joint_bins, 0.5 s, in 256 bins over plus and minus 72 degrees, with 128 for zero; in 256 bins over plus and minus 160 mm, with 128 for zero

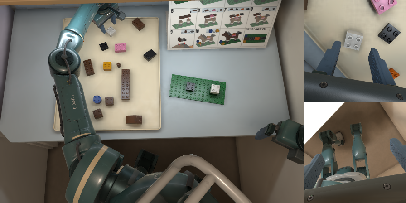R joints -19 140 57 112 -38 91 -123, 316 -169 376, 0 0 -100, 0 -100 0, 110. L joints 90 48 -106 40 -77 79 -117, 562 513 66, 1 0 -100, -95 30 -1, 48. Torso joints 315. Base. Camera 112 84 1028, 24 12 -96, 45 -89 0

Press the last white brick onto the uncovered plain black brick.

128 128 128 128 128 128 128 255 118 122 130 117 130 122 120 110 128 128 128 128
